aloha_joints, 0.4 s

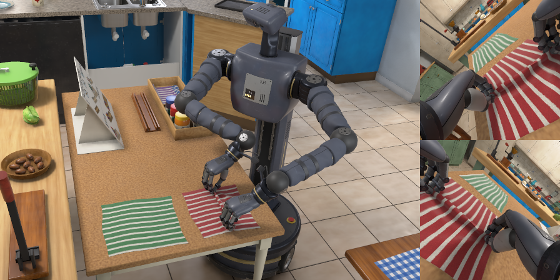R joints 80 -5 -96 79 37 -102 114, 565 80 15, 17 -6 -98, 85 -49 18, 0, tips 15 42 122, 21 55 125, 4 54 124, -12 51 122, -28 52 109. L joints 81 45 -92 70 115 -38 -35, 678 224 13, 10 -15 -98, -70 70 -18, 0, tips 16 -46 121, 21 -58 125, 4 -57 124, -12 -54 121, -27 -57 109. Torso joints 586. Base. Camera 1704 746 1035, -73 -44 -52, -55 84 5
[1.406, 0.792, -1.613, 1.216, 2.000, -0.657, -0.619, 0.00, 0.016, -0.046, 0.121, 0.021, -0.058, 0.125, 0.004, -0.057, 0.124, -0.012, -0.054, 0.121, -0.027, -0.057, 0.109, 1.394, -0.089, -1.674, 1.386, 0.651, -1.780, 1.988, 0.00, 0.015, 0.042, 0.122, 0.021, 0.055, 0.125, 0.004, 0.054, 0.124, -0.012, 0.051, 0.122, -0.028, 0.052, 0.109, 0.586, 0.000, 0.000, 0.000]

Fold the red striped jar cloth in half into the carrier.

[1.417, 0.798, -1.611, 1.225, 1.995, -0.666, -0.608, 0.00, 0.017, -0.053, 0.118, 0.021, -0.051, 0.122, 0.004, -0.056, 0.123, -0.013, -0.054, 0.122, -0.027, -0.057, 0.109, 1.402, -0.088, -1.665, 1.391, 0.656, -1.789, 1.981, 0.00, 0.017, 0.052, 0.118, 0.020, 0.047, 0.122, 0.004, 0.053, 0.124, -0.012, 0.051, 0.122, -0.028, 0.053, 0.109, 0.586, 0.000, 0.000, 0.000]
